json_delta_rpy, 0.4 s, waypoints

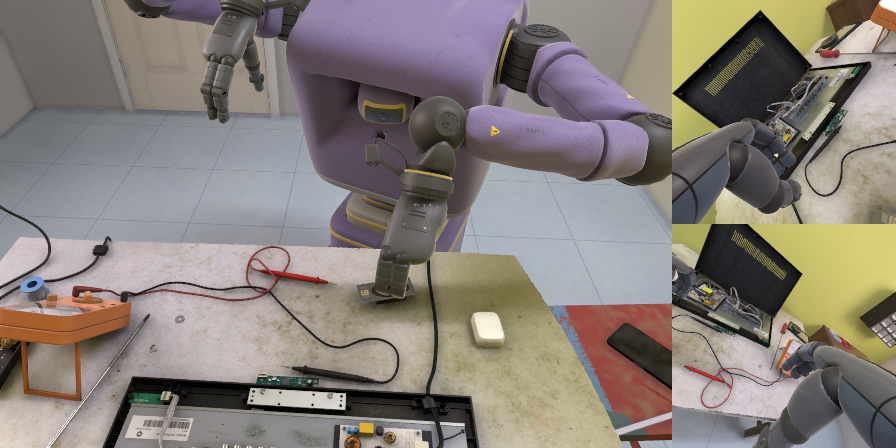R 526 -107 270, 0 0 -100, 100 0 0, 83, tips 17 -11 104, 26 92 107, 7 92 107. L 640 206 136, 1 0 -100, -98 -18 -1, 17, tips 17 -23 106, 26 -56 107, 7 -56 107. Camera 1064 341 610, -67 -35 -65, -47 88 0

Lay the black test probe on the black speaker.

{"right": {"position": {"x": 0.1, "y": -0.1, "z": 0.4}, "rotation": {"roll": 0.0, "pitch": -0.1, "yaw": 0.0}}, "left": {"position": {"x": 64.6, "y": -33.0, "z": -59.8}, "rotation": {"roll": 0.1, "pitch": -1.2, "yaw": 4.7}, "grip": 0.09, "thumb": {"thumb_x": 0.5, "thumb_y": -3.4, "thumb_z": -0.5}, "index": {"index_x": 0.0, "index_y": 3.4, "index_z": -0.4}, "middle": {"middle_x": 0.0, "middle_y": 1.4, "middle_z": -0.4}}}
